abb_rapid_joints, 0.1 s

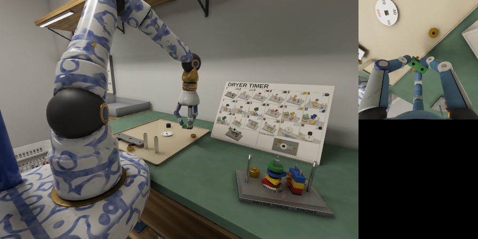R joints -39 29 -53 112 35 54 46, 485 -5 97, 4 8 -100, 21 -98 -7, 27, tips 0 -25 147, 11 6 146, -22 13 147. Torso joints 522. Base. Camera -96 -367 320, 79 55 -29, 57 -82 0
MoveAbsJ [-38.8,29.3,-52.8,111.6,35.3,53.6,45.8], vmax, fine, tool0;
g_MoveTo 26.5;
Set_thumb [0.0,-25.5,146.6];
Set_index [11.2,6.0,146.3];
Set_middle [-22.0,13.1,146.6];
Set_torso [521.6];
Set_base [0.0,0.0,0.0];

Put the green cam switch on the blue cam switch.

MoveAbsJ [-35.4,28.5,-56.6,113.0,34.2,54.1,48.7], vmax, fine, tool0;
g_MoveTo 11.9;
Set_thumb [0.0,-21.4,145.4];
Set_index [6.3,4.1,144.3];
Set_middle [-15.3,8.3,143.9];
